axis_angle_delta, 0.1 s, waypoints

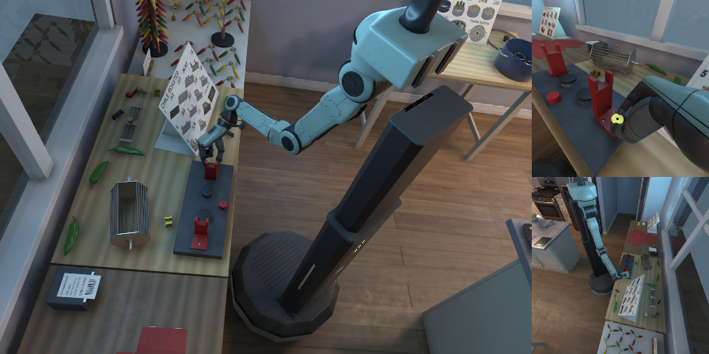R 458 195 61, -46 19 -87, 31 95 5, 9, tips 21 37 148, 21 77 150, 8 53 84, -13 49 75. Base. Camera -301 766 1352, 37 -45 -81, -62 -77 15

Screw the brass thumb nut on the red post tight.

position: 0.0 0.0 -0.1; rotation: 0.01 0.00 -1.00 2.5; gripper: 0.0; thumb: 0.0 2.3 -0.8; index: 0.4 -2.6 -0.9; middle: 0.0 0.0 -0.5; ring: 0.0 0.1 -0.4
base: 0.0 0.0 0.1
